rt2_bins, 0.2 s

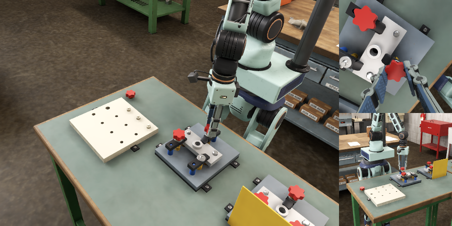R 356 94 970, 0 0 -100, -67 -74 0, 34. Base. Camera 907 434 1543, -55 -53 -65, -73 68 7

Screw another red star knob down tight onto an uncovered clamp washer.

0 128 128 128 130 128 43 209 128 128 128
